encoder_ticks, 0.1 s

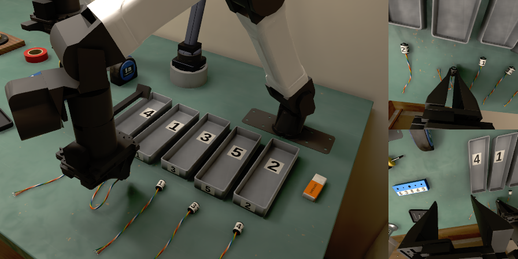R joints 43 7 89 81 90 42, 247 -87 153, 3 3 -100, -2 100 3, 75. L joints 28 34 81 64 90 28, 383 105 30, 1 0 -100, 1 100 0, 11. Camera 672 405 450, -68 -38 -62, -52 85 4
2535,2130,3064,2968,3071,2521,75,2369,2431,2974,2780,3076,2361,11

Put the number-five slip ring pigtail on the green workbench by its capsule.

2535,2130,3064,2968,3071,2521,75,2370,2434,2983,2769,3076,2361,9
